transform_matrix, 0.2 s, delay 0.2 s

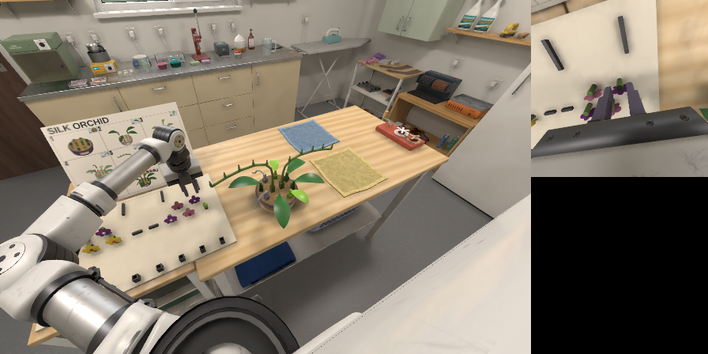R 768 0 67, -1 0 -100, -1 -100 0, 25. Base. Camera 242 -36 606, 62 -31 -72, -45 -89 0
matrix: 1.000 -0.006 -0.006 0.768 -0.006 -1.000 0.001 0.000 -0.006 -0.001 -1.000 0.067; gripper: 0.025
base: 0.000 0.000 0.000

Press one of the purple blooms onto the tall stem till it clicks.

matrix: 1.000 -0.006 0.008 0.770 -0.006 -1.000 0.010 0.000 0.008 -0.010 -1.000 0.035
